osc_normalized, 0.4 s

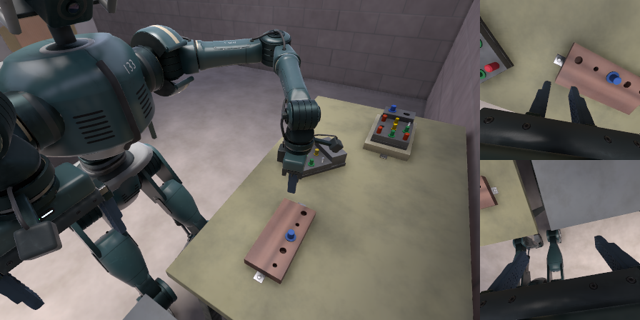R 339 -242 276, 0 0 -100, 0 -100 0, 110. L 469 200 96, 0 1 -100, 22 -98 -1, 31. Base. Camera 625 -264 582, -44 63 -64, 84 54 -5

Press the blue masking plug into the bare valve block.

[0.000, 0.000, 0.000, 0.000, 0.000, 0.000, -1.00, 0.215, -0.491, -0.033, 0.000, 0.000, 0.000, 0.44, 0.000, 0.000, 0.000]
